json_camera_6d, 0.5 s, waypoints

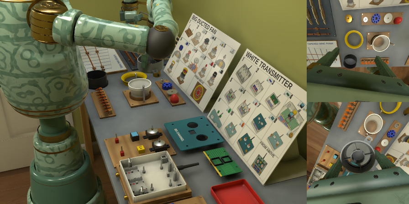R -10 -156 1540, -15 82 56, 47 -44 77, 94. L -89 -276 1783, 4 87 49, 6 49 -87, 108. Base. Camera 859, -3 -87 -49
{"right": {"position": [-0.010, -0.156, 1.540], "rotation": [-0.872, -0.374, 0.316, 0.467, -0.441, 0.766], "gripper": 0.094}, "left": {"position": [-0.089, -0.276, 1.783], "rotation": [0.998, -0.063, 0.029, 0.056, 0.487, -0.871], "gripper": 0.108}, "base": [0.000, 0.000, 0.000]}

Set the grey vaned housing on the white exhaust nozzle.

{"right": {"position": [-0.010, -0.156, 1.539], "rotation": [-0.872, -0.375, 0.315, 0.467, -0.442, 0.766], "gripper": 0.088}, "left": {"position": [-0.089, -0.276, 1.782], "rotation": [0.998, -0.064, 0.028, 0.056, 0.488, -0.871], "gripper": 0.108}, "base": [-0.004, 0.098, -0.002]}
